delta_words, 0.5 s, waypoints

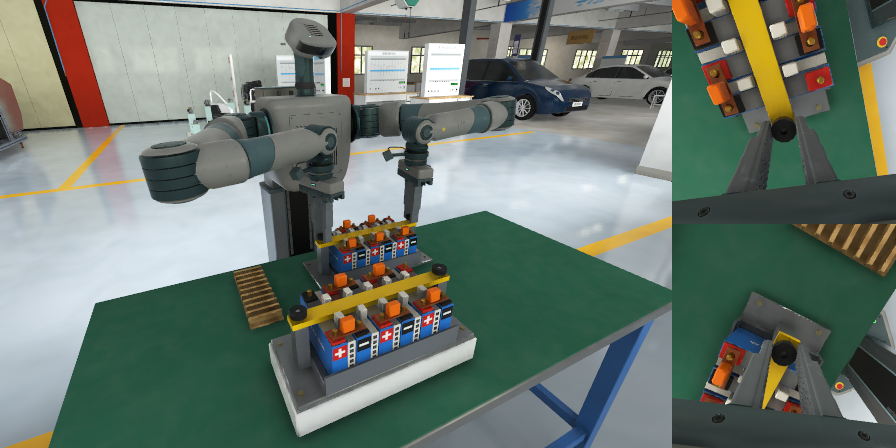R -43 407 805, 0 100 -1, -68 0 73, 29. L 226 407 929, 1 100 1, -28 0 96, 29. Base. Camera 538, -1 42 91, 100 2 0

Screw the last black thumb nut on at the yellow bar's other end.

R right 1 down 2 tipaway 1 cw 74 close 29 L left 3 near 4 cw 71 tipleft 1 close 29 B500500500
